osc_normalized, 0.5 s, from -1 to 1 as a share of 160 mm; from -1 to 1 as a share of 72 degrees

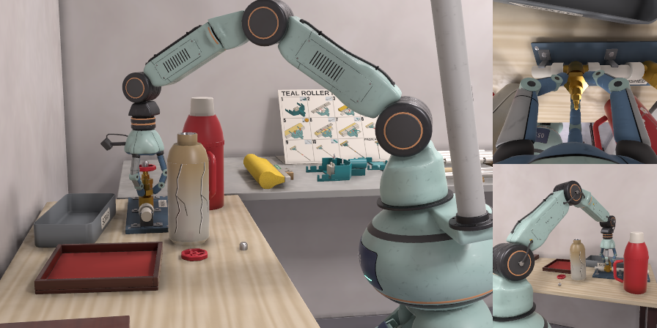R 547 -190 869, 0 0 -100, -41 -91 0, 28, tips 0 -20 146, 20 12 147, -19 12 146. Base. Camera 373 1413 1227, -5 -98 -18, -100 5 0

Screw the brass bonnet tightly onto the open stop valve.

[-0.002, -0.004, 0.005, -0.001, -0.007, -0.820, 0.82, 0.000, 0.000, 0.000, 0.000, 0.000, 0.000, 0.000, 0.000, 0.000, 0.000, 0.000, 0.000]
